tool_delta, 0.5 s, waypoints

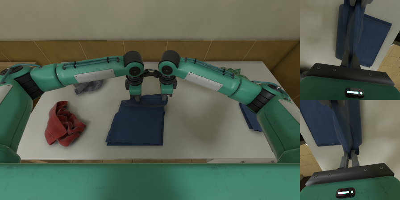R 69 524 391, -1 100 1, 0 -1 100, 11. L -61 523 385, 0 100 1, 0 1 -100, 10. Base. Head 0 54. Camera 1476, 0 82 58, 100 0 0

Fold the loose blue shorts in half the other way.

R500434516500500500497 L499567516493500500497 B500500500 E499500
